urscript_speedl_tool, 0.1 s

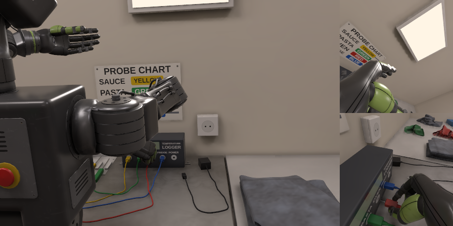R -104 471 1140, 8 86 51, 99 0 -16, 4, tips 15 32 124, 16 58 126, 7 45 63, -10 43 56, -22 42 51. L -228 -12 926, 99 -9 -6, -7 -9 -99, 96, tips 15 12 123, 21 -106 124, 4 -106 125, -13 -107 122, -28 -104 102. Base. Camera 1325, -1 25 97, 100 5 0

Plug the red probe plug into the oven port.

speedl(in_tool([0.012, 0.007, 0.002, 0.00, 0.00, 0.00]), a=5) # right
rq_move(255) # right
set_thumb([0.000, 0.000, 0.000]) # right
set_index([0.000, 0.000, 0.000]) # right
set_middle([0.000, 0.000, 0.000]) # right
set_ring([0.000, 0.000, 0.000]) # right
set_little([0.000, 0.000, 0.000]) # right
speedl(in_tool([0.000, 0.000, 0.000, 0.00, 0.00, 0.00]), a=5) # left
rq_move(0) # left
set_thumb([0.000, 0.000, 0.000]) # left
set_index([0.000, 0.000, 0.000]) # left
set_middle([0.000, 0.000, 0.000]) # left
set_ring([0.000, 0.000, 0.000]) # left
set_little([0.000, 0.000, 0.000]) # left
set_base([0.000, 0.000, 0.00])
